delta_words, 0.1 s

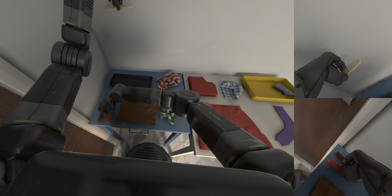R -244 575 259, -2 100 0, -100 -2 -2, 7, tips 15 35 124, 21 58 126, 4 58 125, -13 57 122, -28 53 110. L -132 146 621, 2 97 26, -8 26 -96, 16, tips 15 -30 124, 20 -61 125, 5 -60 125, -12 -55 121, -28 -58 109. Base. Head 5 55. Camera 1377, 0 84 54, 100 0 0

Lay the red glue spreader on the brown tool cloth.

R right 1 up 13 close 7t501513495i500491497m500496498r501498499l500500500 L right 0 tipaway 0 close 15t499486496i500508497m500505498r500501500l500500500 B500500500
